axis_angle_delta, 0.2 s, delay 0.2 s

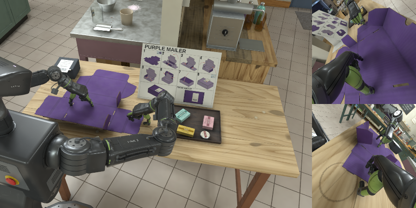R 502 -270 5, -1 10 -99, -8 99 10, 29, tips 16 16 107, 16 78 107, 6 44 74, -10 40 66, -22 39 59. L 524 55 14, 1 -1 -100, -28 96 -1, 68, tips 16 11 122, 15 -100 125, 6 -44 74, -10 -40 66, -22 -39 60. Base. Camera -376 -567 1051, 70 17 -70, 28 -96 5

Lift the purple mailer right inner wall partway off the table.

right position: 0.0 0.1 -0.8; rotation: -0.88 -0.46 0.09 0.3; gripper: 3.0; thumb: -0.1 -0.1 0.0; index: -0.1 0.0 0.0; middle: 0.0 0.0 0.0; ring: 0.0 0.0 0.0; little: 0.0 0.0 0.0
left position: -0.3 0.1 -0.9; rotation: 0.84 0.54 0.01 1.6; gripper: 5.3; thumb: 0.3 -0.2 0.1; index: 0.2 1.0 0.2; middle: 0.0 0.0 0.0; ring: 0.0 0.0 0.0; little: 0.0 0.0 0.0
base: 0.0 0.0 0.0
